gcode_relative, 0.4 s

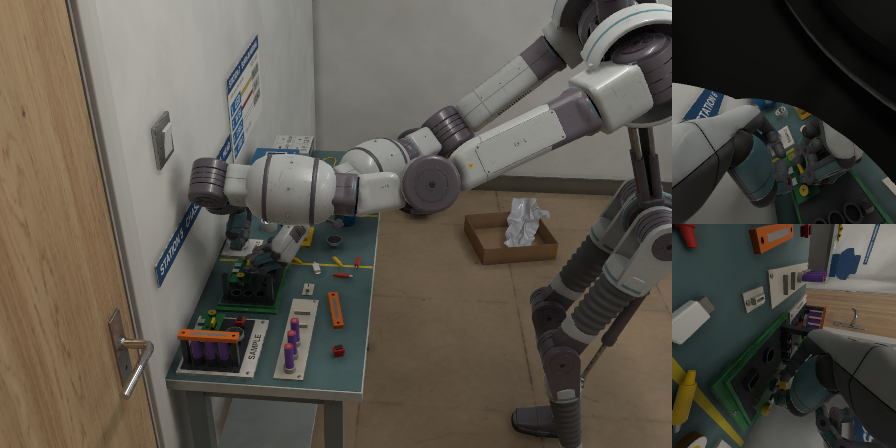R 860 265 856, 85 -7 -53, 0 99 -13, 3, tips 23 43 153, 24 77 154, 9 56 79. L 877 269 909, 0 0 -100, 0 100 0, 0, tips 24 -45 133, 27 -71 136, 9 -54 93. Base. Camera 504 1614 1807, 10 -85 -52, -99 -11 -1

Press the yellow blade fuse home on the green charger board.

T1 G91 G1 X0.3 Y0.5 Z-1.9 A0.2 B0.0 C0.2 S0.0
